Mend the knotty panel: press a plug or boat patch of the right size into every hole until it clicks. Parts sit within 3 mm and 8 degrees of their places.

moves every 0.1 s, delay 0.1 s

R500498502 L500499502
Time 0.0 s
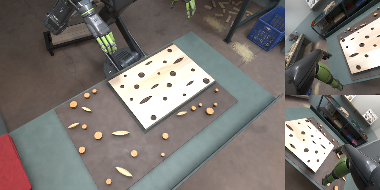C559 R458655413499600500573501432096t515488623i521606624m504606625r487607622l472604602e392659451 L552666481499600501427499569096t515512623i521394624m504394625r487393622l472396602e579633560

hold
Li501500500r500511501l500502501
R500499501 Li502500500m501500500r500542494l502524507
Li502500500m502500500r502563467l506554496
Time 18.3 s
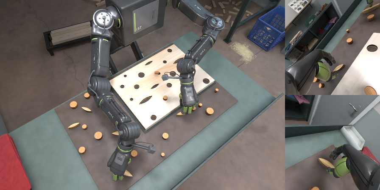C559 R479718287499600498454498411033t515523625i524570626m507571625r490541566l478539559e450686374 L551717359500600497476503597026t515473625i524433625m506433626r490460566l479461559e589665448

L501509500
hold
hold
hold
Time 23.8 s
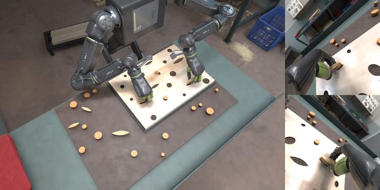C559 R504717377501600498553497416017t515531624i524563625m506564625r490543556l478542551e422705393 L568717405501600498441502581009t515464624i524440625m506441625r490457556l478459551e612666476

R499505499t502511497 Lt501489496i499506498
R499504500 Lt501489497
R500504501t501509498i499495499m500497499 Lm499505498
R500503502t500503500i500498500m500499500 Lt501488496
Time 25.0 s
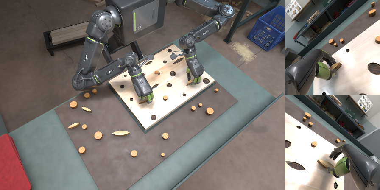C559 R505715374504600493552492415029t515524625i524569626m506569625r490542559l478540554e423704393 L568721404500600496444503583009t515465624i524440625m506441625r490457556l478459551e612668478

R502511497499500499500i500501500r500499505l500500502 Lt500501500i500499500m500499500
R500513501r500500504 Lt500503500i500496500m500497500
R499517501l501500502 L499497501t500504500i500495500m500496500
R500517500r500500501 L500489499499500499500
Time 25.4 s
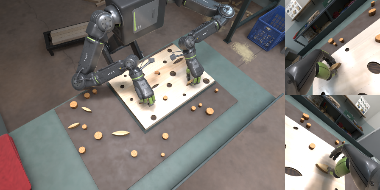C559 R507716372506599491552489415029t513525624i524570626m506569625r490540565l478540557e422705394 L568721405500600496444503583015t515467624i524437625m506438625r490457556l478459551e612668478

R499514500t502498501l500500502 L502481496498500498500i500499500
R500504499t503497502l500500501 L506487491497500497500t500502500m500498500r500501502l500501502
R501494497t503495502 L509498487497500497500t500502500r500502506l501502505e500495498
R503490489 L507507491t500502500r500501504l500501504
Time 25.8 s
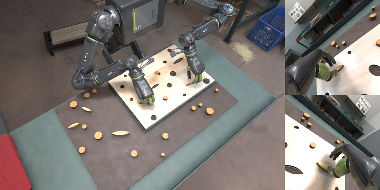C559 R507716372505600492552491415030t515524625i524570626m506569625r490540566l478539559e423705393 L570716401504600492444509583021t515471624i524435625m506435625r490458559l478460553e612666477

R505491480499500500500t501500500i500498499l501500501 L502511499i500499500r500503504
R508494469500499500500t500507499i500496499m500498500l501500500 L500512502t500501500r500502504l500500502
R511496459501499500500t499503500i500498500l500500501 L501516502
R513497452t499509498i500497499m500497499l500500499 L501517502t501503501
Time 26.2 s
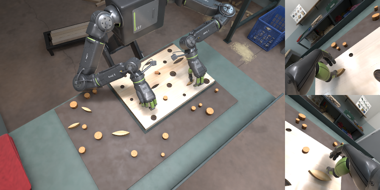C559 R509713361505600492553491416026t516527624i524567625m506568625r490540566l479539559e427702389 L570718401504599491445510583020t514470623i524434625m506434625r490461563l478460556e612667477

R514498451501499500500t499499500i500501500m501500500l500500501 L501514502t501504502r500499501l500500502
R514499451i500501500 L502504501t502506502r500499501
R514500452500499501500i500501501m500501501 L502494499t502507503
R513499453500499501500 L503490492500502499500t501508502
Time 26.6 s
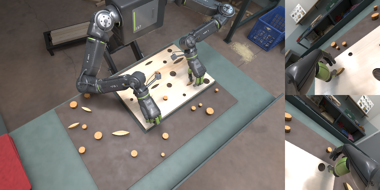C559 R515713337504600495555494416025t515527624i524567625m507567625r490540566l479539560e435699383 L571717400504600492444509583023t515472624i524434625m506434625r490460565l478460558e612666477

R512498454500499500500 L504489484500505500500i500499500m500499500l501501501
R511498455500499500500 L506492475501507501500t499500499e497491491
R511498456500499500500 L509494466501508501500t499498499m500499500r500500501e494492486
R510499461500499500500 L511497462501508501500e492496484
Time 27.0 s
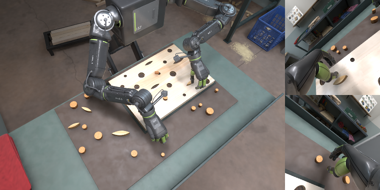C559 R520713319503600497556495417025t515527624i524567626m506568625r490540566l479539560e446693378 L573715391503600493451507587027t515475625i524433625m506433625r490460565l479461559e611663473

R508500470500499500500 L510498463501508501500t500499500e491496483
R506503480 L508499469501508500500
R504507488500499500500 L507500475500508500500
R501510494 L505504483500508501500
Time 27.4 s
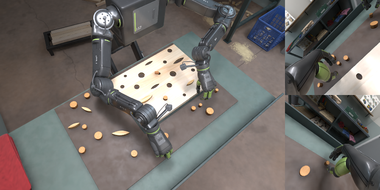C559 R523715307503600498557497418025t515527624i524567626m506568625r490540566l479539560e453690376 L576715376501600496462504592026t515474624i524433625m506433625r490460566l479461559e607662466

R501510499 L503509490501508501500
R501506501 L502511495501506500500
L501511499500504500500
L500506501
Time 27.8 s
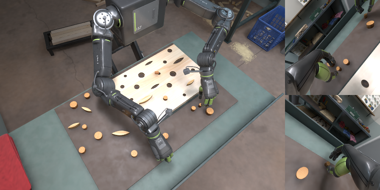C559 R523719305503600498558497418025t515527624i524567626m506568625r490540566l479539560e453690376 L578719371500600497472503596025t515474624i524433625m506433625r490460566l479461559e606664465

hold
hold
R500505501500500501500 L500506500
R500511501 L500513500500500501500
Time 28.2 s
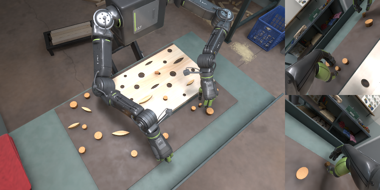C559 R523719305503600498558497418025t515527624i524567626m506568625r490540566l479539560e454691376 L578720371500600497473503596025t515474624i524433625m506433625r490460566l479461559e605665465

R500512501 L500514500
R500509501t500501500i500499500 L501510501500500500500
R500506502t501508498i500496499m500496499l500500499 L500507502t501491498i499504499m500504498r500500499l500500499
R500504502t500505500i500495500m500495500 L500504502t500496500i500504500m500505500r499500500l500499500
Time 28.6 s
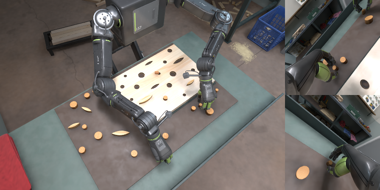C559 R523725305502600498558497418022t515529624i524565625m506567625r490540566l478539560e454692377 L578727371499600497473502596022t515471624i524434625m506434625r490460566l479461559e605668465

Ri500495500m500495500 L500502501t500497501r500500501
R500500501t500501501i500496500m500496500l501500500 Lt499499501i500503501m500503501r500500501l500500501
Rt500501500i500499500m500499500 Lt500497500i500504500m500503500
R500497502t501512496i499494498m500494498r500500499l500500499 L500497502t501492498i499504499m500504499r500500499l500500499
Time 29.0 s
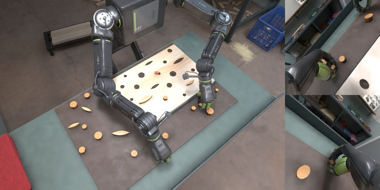C559 R523726305502600498558497418013t515532624i524560625m506561625r490540566l479539559e454693377 L578727370499600497473502596015t515468625i524438625m506439625r490460567l479461560e605669465

R500492502t502523491i498488496m500489495r500500497l500500497 L500493502t502480493i499509497m500510496r500500497l501500497
R500487501t503527488i498485494m499486493 L500488501t502479493i498509497m499510496
R499480502499497500500t503525489m499487494r500500497l501501497 L499480502500502500500t501482493i498510497r500500497l501500497e502488499
R498474506500494500500t503524490i497487495r500500497 L496474504500503500500t501483494r500500497e503485500
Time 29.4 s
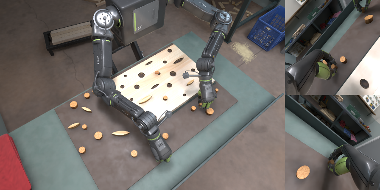C559 R523722305502600498558497419007t516537623i525558625m506559624r490540563l479540557e453691376 L577724371499600497473502596008t516464624i523440625m506441625r490460564l479461557e605666465

R493473514500493500500t502521491i496488495m500490495l501501498 L489474509500504500500t501486495i499509497m500507497r500500497l500500498e504487503
R488478523500492500500t502519493i497489496m500492496r500500497l500500498 L482479514500504500500t500488496i499507497m501506497r500500497l500500498e504489504
R483487532500491500500t501516494i498491497m500493497l500500498 L473485520500504500500t500491497i499505498m501505498r500500497l500499498
R479492541500491500500t501514495i498492497m500494497r500501497l500500498 L467491524500504500500t500492498i499504499m500504499l500499498
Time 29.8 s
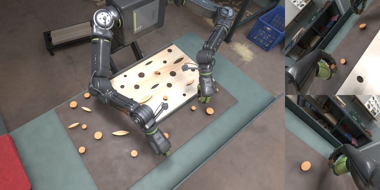C559 R519712312503600498567497426007t516536623i524559625m505558624r490540559l479541554e444691377 L572714375499600497479503598009t515464624i524440625m506441625r490460560l479461554e607661467

R476496545501491500500t501512496i498492497m500495498l500501498 L470495522500504500500t500492498i499505499r500499497l500499498
R477498545501491500500t501511496e460502511 L476499518500505500500m500504498l500499498
R477499545501491500500t501511497i499493498r500501499l500501499e461499512 L483504513500505500500t500494498i500503499m500503498
R477499545501490500500m501496498 L490509509501504500500t499496498i500502499m500502499r500498499
